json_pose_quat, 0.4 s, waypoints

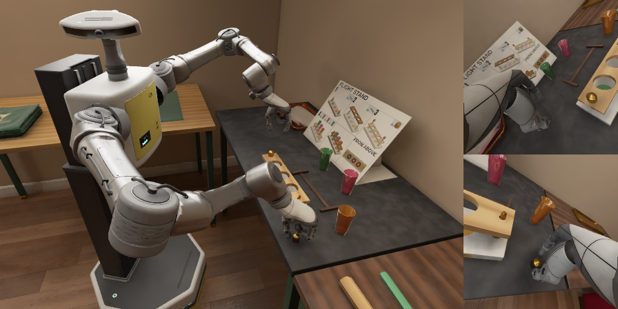R 667 -228 24, 0 0 -100, 100 -2 0, 19, tips 15 27 134, 17 76 135, 7 47 80, -11 44 71. L 582 217 143, 0 0 -100, -100 0 0, 26, tips 14 -21 134, 17 -80 135, 7 -47 80, -11 -43 71. Base. Camera 573 -823 670, -15 83 -54, 98 17 0
{"right": {"position": [0.667, -0.228, 0.024], "rotation": [0.001, 0.715, 0.699, -0.001], "gripper": 0.019, "thumb": [0.015, 0.027, 0.134], "index": [0.017, 0.076, 0.135], "middle": [0.007, 0.047, 0.080], "ring": [-0.011, 0.044, 0.071]}, "left": {"position": [0.582, 0.217, 0.143], "rotation": [0.001, -0.706, 0.708, 0.000], "gripper": 0.026, "thumb": [0.014, -0.021, 0.134], "index": [0.017, -0.080, 0.135], "middle": [0.007, -0.047, 0.080], "ring": [-0.011, -0.043, 0.071]}, "base": [0.000, 0.000, 0.000]}

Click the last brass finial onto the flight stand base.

{"right": {"position": [0.667, -0.228, 0.016], "rotation": [0.001, 0.715, 0.699, 0.000], "gripper": 0.010, "thumb": [0.016, 0.033, 0.134], "index": [0.017, 0.070, 0.135]}, "left": {"index": [0.017, -0.079, 0.135]}}
